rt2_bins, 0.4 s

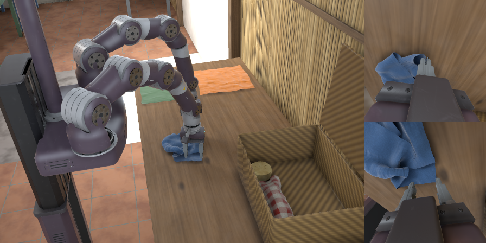R 393 143 38, -1 0 -100, 95 -30 -1, 53. L 424 344 46, -1 0 -100, 100 -3 -1, 2. Base. Camera 204 -1091 1011, 10 83 -54, 98 -17 -8

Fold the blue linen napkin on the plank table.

0 129 132 114 127 127 126 110 128 128 128 128 128 128 253 128 128 128
